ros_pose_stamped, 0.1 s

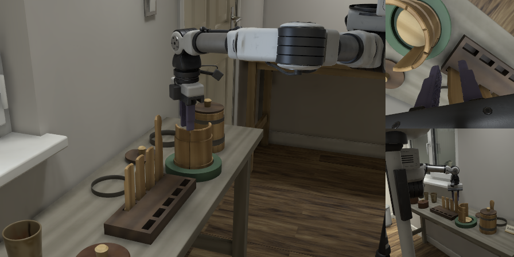R 681 154 179, 0 -1 -100, -73 68 -1, 26. Base. Camera 229 1261 613, 34 -87 -35, -93 -37 0
pose: {position: {x: 0.6807, y: 0.1536, z: 0.1791}, orientation: {x: 0.400, y: -0.917, z: 0.005, w: 0.003}}
gripper: {position: 0.0257}
base: {forward: 0.0000, left: 0.0000, turn_left: 0.000}

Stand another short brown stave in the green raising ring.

pose: {position: {x: 0.6890, y: 0.1859, z: 0.1786}, orientation: {x: 0.235, y: -0.972, z: 0.005, w: 0.003}}
base: {forward: -0.0002, left: 0.0000, turn_left: 0.000}
